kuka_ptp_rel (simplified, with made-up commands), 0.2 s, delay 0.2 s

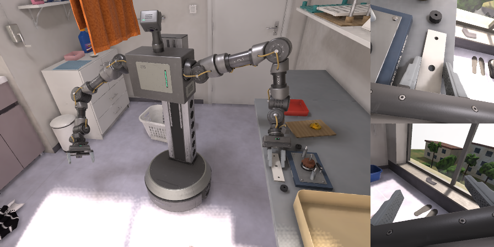R joints 35 56 -87 80 30 35 -142, 538 -303 707, 60 80 -7, 74 -53 41, 110. L joints -2 115 -78 111 39 -11 -75, 335 696 836, 75 18 -64, 23 -97 0, 40. Torso joints 631. Base. Camera 1077 644 1514, -74 -37 -56, -41 91 -7

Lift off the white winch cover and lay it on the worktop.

R: PTP_REL {A1 -0.02, A2 -0.01, A3 0.02, A4 -0.05, A5 0.02, A6 0.05, A7 0.03}
L: PTP_REL {A1 -0.01, A2 0.02, A3 0.02, A4 0.10, A5 0.00, A6 -0.09, A7 -0.06}
L: GRIP(51.6)
